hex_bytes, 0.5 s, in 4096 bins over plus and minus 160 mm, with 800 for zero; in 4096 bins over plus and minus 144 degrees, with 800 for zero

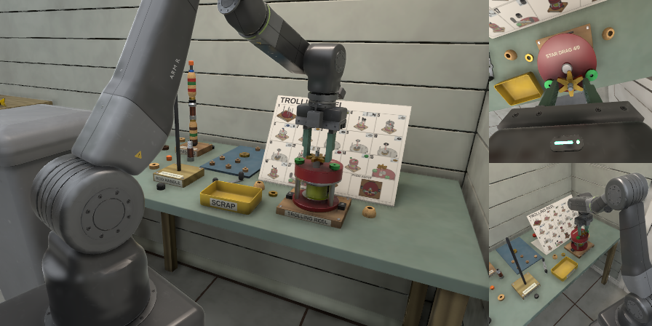R 186 253 794, 0 100 0, 81 0 -58, 47. Base. Camera 417, 1 33 94, 100 -2 0

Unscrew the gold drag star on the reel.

8007FF8007FB7FD487A88800800800
